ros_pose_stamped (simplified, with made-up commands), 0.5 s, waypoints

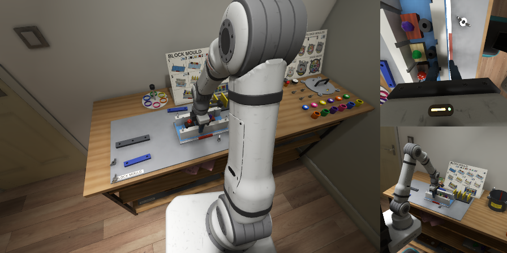R 474 48 79, 0 0 -100, -98 -21 0, 28. Base. Camera 0 142 678, 63 -6 -77, -10 -99 0
pose: {position: {x: 0.4736, y: 0.0483, z: 0.0788}, orientation: {x: -0.778, y: 0.628, z: -0.001, w: 0.000}}
gripper: {position: 0.0276}
base: {forward: 0.0000, left: 0.0000, turn_left: 0.000}

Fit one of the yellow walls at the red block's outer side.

pose: {position: {x: 0.4743, y: 0.0483, z: 0.1011}, orientation: {x: -0.779, y: 0.626, z: -0.001, w: 0.000}}
gripper: {position: 0.0285}
base: {forward: 0.0001, left: 0.0000, turn_left: 0.000}
